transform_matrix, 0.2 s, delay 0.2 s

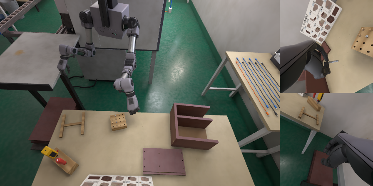R 464 -278 910, 0 2 -100, 100 -1 0, 20, tips 15 29 124, 22 65 126, 5 64 126, -11 40 66, -27 38 60. L 674 451 957, -14 37 -92, -98 -21 7, 0, tips 15 -37 109, 21 -52 110, 5 -44 67, -12 -41 60, -27 -39 54. Base. Camera 1172 610 1855, -59 -15 -79, -29 96 3
right matrix: 0.006 1.000 -0.001 0.464 1.000 -0.006 0.016 -0.278 0.016 -0.001 -1.000 0.910; gripper: 0.020; thumb: 0.015 0.029 0.124; index: 0.022 0.065 0.126; middle: 0.005 0.064 0.126; ring: -0.011 0.040 0.066; little: -0.027 0.038 0.060
left matrix: 0.169 -0.975 -0.142 0.674 -0.905 -0.210 0.370 0.451 -0.391 0.067 -0.918 0.957; gripper: 0.000; thumb: 0.015 -0.037 0.109; index: 0.021 -0.052 0.110; middle: 0.005 -0.044 0.067; ring: -0.012 -0.041 0.060; little: -0.027 -0.039 0.054
base: 0.000 0.000 0.000

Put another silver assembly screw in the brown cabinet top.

right matrix: 0.006 1.000 0.000 0.464 1.000 -0.006 0.015 -0.278 0.015 0.000 -1.000 0.910; index: 0.022 0.065 0.125; middle: 0.005 0.065 0.125; ring: -0.012 0.040 0.066
left matrix: -0.099 -0.984 -0.149 0.669 -0.853 0.007 0.522 0.474 -0.513 0.179 -0.840 0.962; thumb: 0.016 -0.041 0.107; index: 0.021 -0.049 0.108; ring: -0.011 -0.041 0.059
